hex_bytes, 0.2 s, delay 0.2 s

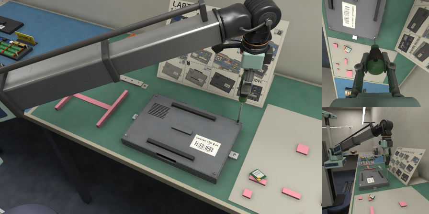R 209 613 631, 0 100 0, 22 0 98, 31. Base. Camera 820, -4 74 67, 100 6 0

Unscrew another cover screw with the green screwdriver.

7F47F58047E97FBD98C62800800800
